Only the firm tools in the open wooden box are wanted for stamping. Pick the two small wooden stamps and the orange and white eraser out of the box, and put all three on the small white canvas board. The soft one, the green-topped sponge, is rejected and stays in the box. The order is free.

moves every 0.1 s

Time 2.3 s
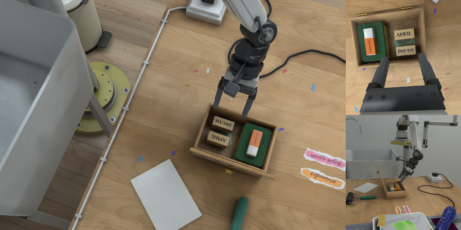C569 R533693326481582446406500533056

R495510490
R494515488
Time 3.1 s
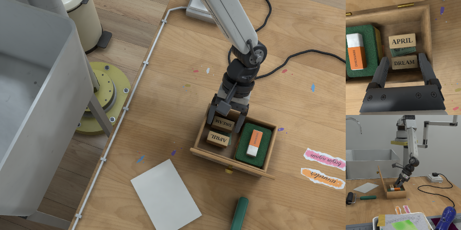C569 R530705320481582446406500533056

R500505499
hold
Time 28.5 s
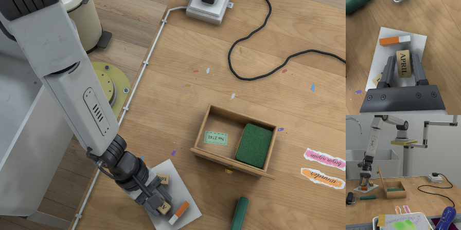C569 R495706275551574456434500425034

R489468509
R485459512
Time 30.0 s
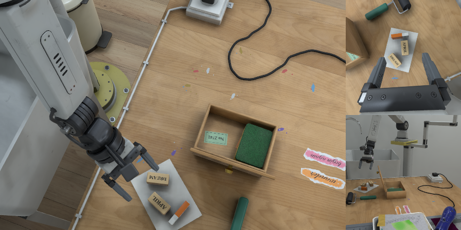C569 R486681282551574456434500425068

done
